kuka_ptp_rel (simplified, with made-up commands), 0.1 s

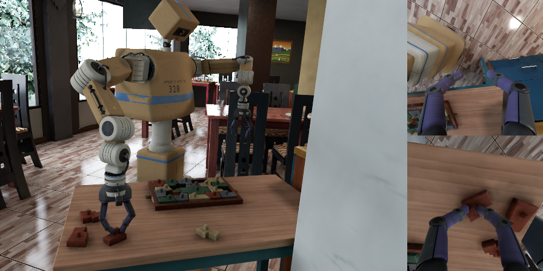R joints 83 82 -125 74 -48 9 -138, 234 -635 756, 0 0 -100, -71 -70 0, 11, tips 0 -19 146, 0 9 147. L joints 102 40 -113 120 -73 -2 23, 331 270 879, 1 1 -100, 82 57 1, 45, tips 0 31 146, 0 -30 146. Torso joints 500. Base. Camera 797 -1315 1261, -38 89 -23, 91 41 5

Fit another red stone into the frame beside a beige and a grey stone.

R: PTP_REL {A1 0.93, A2 0.66, A3 0.47, A4 0.76, A5 -1.31, A6 -0.58, A7 -0.30}
R: GRIP(0.0)
R: SET_thumb({thumb_x 0.0, thumb_y 5.2, thumb_z -1.9})
R: SET_index({index_x 0.0, index_y -6.7, index_z -3.3})
L: PTP_REL {A1 0.00, A2 0.06, A3 -0.01, A4 0.03, A5 0.01, A6 -0.02, A7 -0.03}
L: GRIP(45.2)
